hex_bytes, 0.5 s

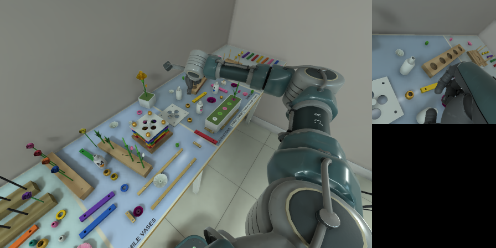R 13 438 602, -6 100 7, 4 -7 100, 14, tips 17 26 106, 17 68 108, 6 43 74, -10 40 66, -22 39 59. Base. Head -34 49. Camera 627, 0 75 66, 100 0 0

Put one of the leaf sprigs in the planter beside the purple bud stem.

D194DF8CD7E67D3805D95800800800800800800800800800800800800800800800800800800800800
